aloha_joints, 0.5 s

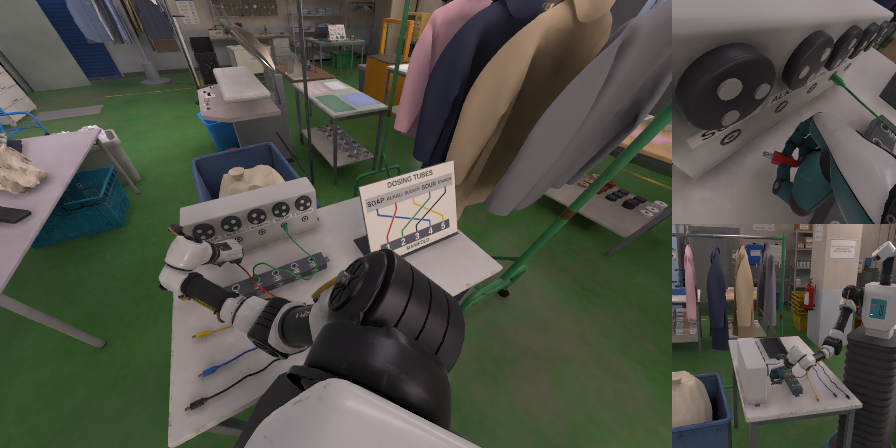R joints 30 2 66 -33 -91 108, 544 -359 872, 27 0 -96, -27 -96 -8, 1, tips 16 35 106, 18 57 107, 6 45 63, -10 43 56, -22 41 51. Torso joints 408. Base. Head -67 45. Camera 28 -79 1514, 27 -65 -71, -92 -39 1
[0.532, 0.043, 1.145, -0.580, -1.580, 1.888, 0.01, 0.016, 0.035, 0.106, 0.018, 0.057, 0.107, 0.006, 0.045, 0.063, -0.010, 0.043, 0.056, -0.022, 0.041, 0.051, 0.408, 0.000, 0.000, 0.000, -1.169, 0.780]

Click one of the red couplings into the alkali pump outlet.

[0.497, 0.055, 1.244, -0.553, -1.850, 2.324, 0.00, 0.020, 0.056, 0.092, 0.024, 0.036, 0.093, 0.006, 0.044, 0.064, -0.011, 0.043, 0.055, -0.021, 0.041, 0.051, 0.408, 0.000, 0.000, 0.000, -1.168, 0.780]
